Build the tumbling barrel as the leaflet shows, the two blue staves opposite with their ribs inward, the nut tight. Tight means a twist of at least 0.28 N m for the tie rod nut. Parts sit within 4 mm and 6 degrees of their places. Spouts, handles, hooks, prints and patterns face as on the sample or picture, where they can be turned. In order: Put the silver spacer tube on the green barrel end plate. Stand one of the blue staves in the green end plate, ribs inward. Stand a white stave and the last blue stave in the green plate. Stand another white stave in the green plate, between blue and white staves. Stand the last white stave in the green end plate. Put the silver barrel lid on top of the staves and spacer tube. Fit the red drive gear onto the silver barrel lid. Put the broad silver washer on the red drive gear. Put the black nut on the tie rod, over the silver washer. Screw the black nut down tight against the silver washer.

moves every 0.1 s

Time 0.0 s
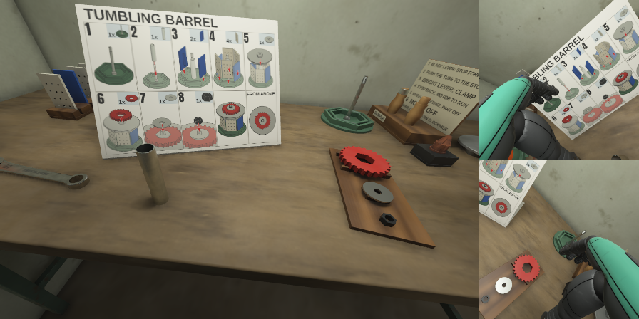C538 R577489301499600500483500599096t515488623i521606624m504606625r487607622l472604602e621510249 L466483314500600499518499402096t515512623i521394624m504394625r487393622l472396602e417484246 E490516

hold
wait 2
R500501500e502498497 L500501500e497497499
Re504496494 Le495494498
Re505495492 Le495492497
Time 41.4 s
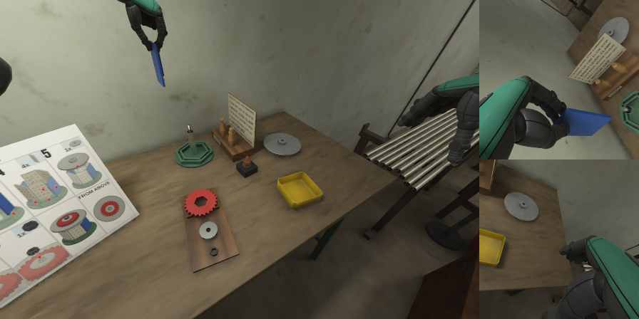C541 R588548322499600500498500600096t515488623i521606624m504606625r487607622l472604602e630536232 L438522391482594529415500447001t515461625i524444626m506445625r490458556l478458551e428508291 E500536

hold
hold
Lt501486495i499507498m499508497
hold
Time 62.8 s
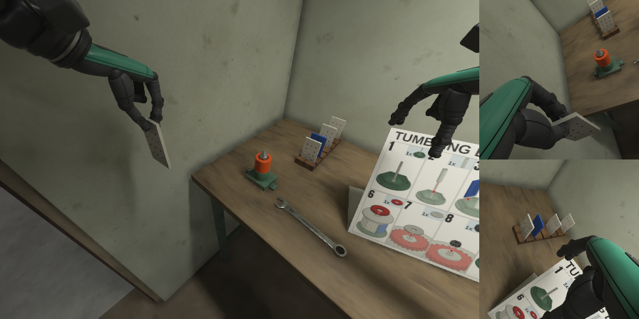C541 R584548325499600500506500600096t515490623i524600625m506604625r490540566l478539560e629532236 L456543324500600500452500412001t514462625i523447626m506445625r490457556l478458551e380520254 E500536

R474502527500517500500t500514501i500488500m500488500
R475505533501517500500t500511500i500489500m500488500
R477508537501517499500t500509500i500489500m500488500
R483513542500517500500t500510500i500488500m500488500e477474543
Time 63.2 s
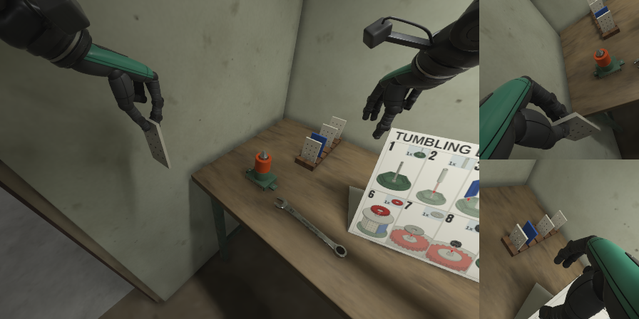C541 R572551341500600499534501594062t515507624i524582626m506585625r490540566l478539560e623519253 L456543324500600500452500412001t514462625i523447626m506445625r490457556l478458551e380520253 E500536

R488516546501516500500t500512500i500488500m500488500e474478541
R495518547501513500500t500511500i500488500m500488500e475487537
R501520547501511500500t500510500i500489500m500488500e476495534
R505522547501510500500t500510500i500494500m500489500e474499534
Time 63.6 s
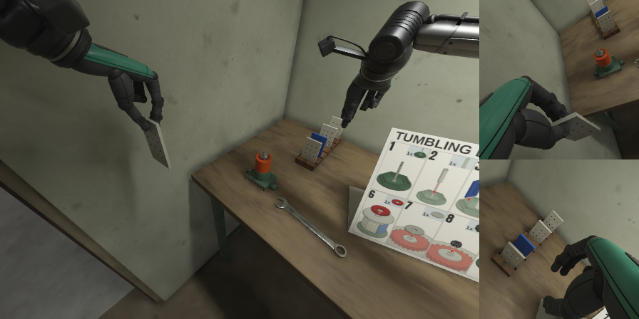C541 R570558359500600499550501586036t515519624i524569626m506572625r490540566l478539560e612513270 L456543324500600500452500412001t514462625i523447626m506445625r490457556l478458551e380520253 E500536

R506522547501509500500t500510500i500496500m500495500
R506522547501509500500t500501499i500497499
R506522547501509500500t501509497i499493498m500494498r500501498l501500498
R506523546501510499500t500501500i500499500m500499500r500501500l501500500
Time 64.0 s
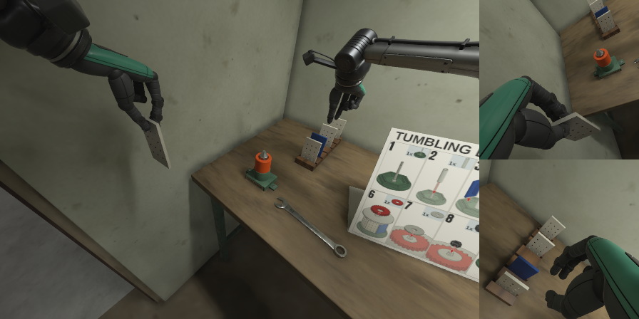C541 R572569382500600499563501577018t516529623i523562624m506564625r490540565l479539559e598516284 L456543324500600500452500412001t514462625i523447626m506445625r490457556l478458551e380520253 E500536

R506525542500510499500t500507499i500498500m500497499r500500499l501500499
R504531531501507500500t501512497i499495499m500495498r500500497l500500498e467518523
R503536519t500498500i500502500m500500501r500500501l500500501
R503531508t499495502m500503501r500500502
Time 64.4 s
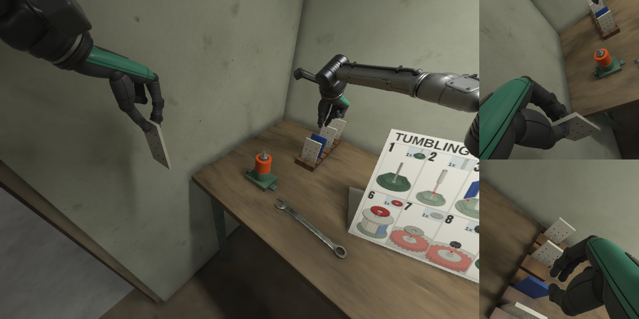C541 R572584394500600499570500572013t516534622i523561625m506562625r490540565l479539559e584524294 L456544324500600500452500412001t514462625i523447626m506445625r490457556l478458551e380520253 E500536

R503523502i501505501r500500502l500500502
R502511500
hold
hold
hold
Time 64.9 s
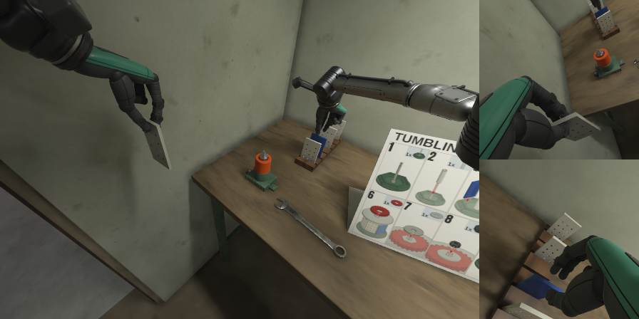C541 R573588394500600500569500572021t515529624i524564625m506565625r490540566l478539560e583527295 L456544324500600500452500412001t514462625i523447626m506445625r490457556l478458551e380520253 E500536

hold
R501500500
R502505500
R503515501500500501500
R503520501
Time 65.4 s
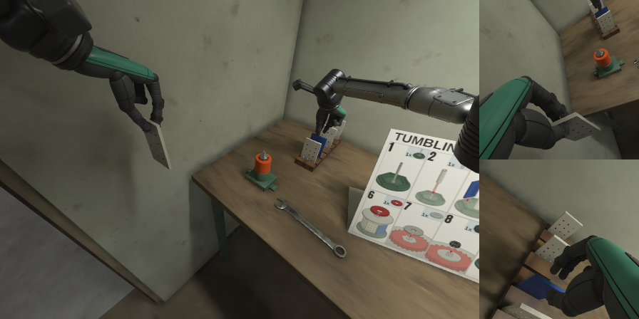C541 R573591394499600500569500572021t515529624i524564625m506565625r490540566l478539560e583529295 L456544324500600500452500412001t514462625i523447626m506445625r490457556l478458551e380520253 E500536

R501520501
R500514500
R500506500 Lt504485495i498511496m500505498
hold
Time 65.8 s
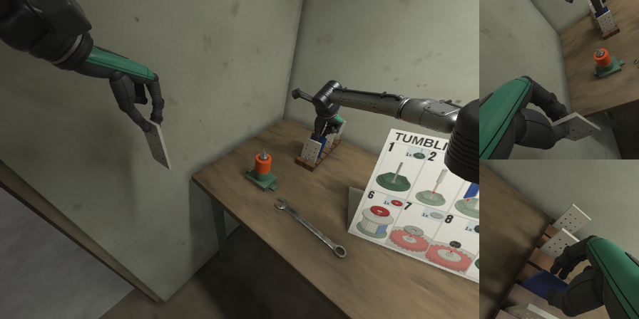C541 R574598395499600500569501572021t515529624i524564625m506565625r490540566l478539560e583532296 L456544324500600500452500412001t514462625i523447626m506445625r490457556l478458551e380520253 E500536

hold
hold
Rt500506500i500496500m500496500
hold
